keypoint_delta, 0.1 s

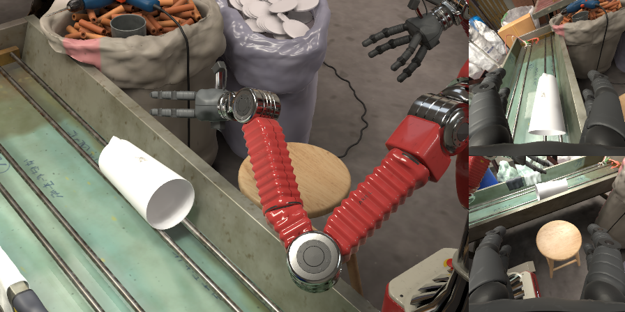R 370 939 1604, -80 51 -32, -30 12 95, 126, tips 18 -74 147, 18 74 147, -18 74 147, -18 -74 147. L -96 953 1425, -65 40 64, 76 35 55, 126, tips 18 74 147, 18 -74 147, -18 -74 147, -18 74 147. Camera 1716, 1 61 79, 100 -2 0

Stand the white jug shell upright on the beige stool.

R500500500 L481528520495516488498510487
